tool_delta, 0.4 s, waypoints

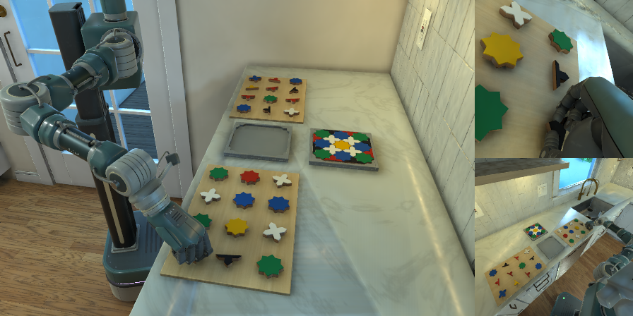R -105 602 506, -1 100 0, 88 1 -47, 4, tips 18 33 105, 18 60 107, 6 43 72, -10 40 64, -21 39 57. Base. Camera 610, -1 57 82, 100 1 0

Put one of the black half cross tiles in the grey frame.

R509499480500500500496t500505499i501494498m500500495r500500495l500500497 B500500500
